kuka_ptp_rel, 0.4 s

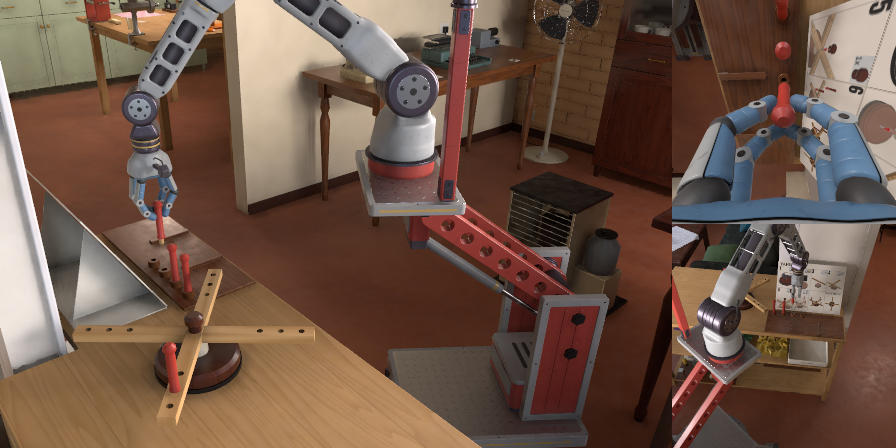R joints -8 46 98 0 36 -29, 809 77 920, 0 0 -100, 80 60 0, 11, tips 19 -13 146, 18 14 146, -18 5 146, -18 -6 146. Torso joints 510. Base. Camera 471 1413 1548, -6 -89 -45, -100 6 1

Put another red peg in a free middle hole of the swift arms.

PTP_REL {A1 -6.16, A2 -6.93, A3 7.10, A4 0.01, A5 -0.18, A6 6.16}
GRIP(0.0)
